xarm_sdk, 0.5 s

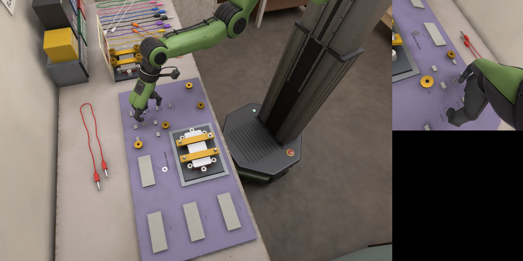R 640 -63 41, -15 -5 -99, 94 29 -16, 42, tips 15 7 119, 15 86 119, 6 43 74, -10 40 66. Base. Camera 745 434 728, -26 -44 -86, -87 50 1
arm.set_servo_cartesian([640.3, -62.9, 41.3, -171.0, -0.1, 107.2])
arm.set_gripper_position(375)
arm.move_thumb(15.4, 7.3, 118.9)
arm.move_index(14.8, 86.2, 119.5)
arm.move_middle(6.1, 43.2, 73.9)
arm.move_ring(-9.8, 40.4, 65.8)
base.move(0.0, 0.0, 0.0)

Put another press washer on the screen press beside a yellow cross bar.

arm.set_servo_cartesian([651.2, -52.8, 28.1, -171.0, -0.2, 107.3])
arm.move_thumb(15.3, 7.2, 118.9)
arm.move_index(14.8, 86.2, 120.0)
arm.move_middle(6.1, 43.1, 73.2)
arm.move_ring(-9.8, 40.3, 65.1)
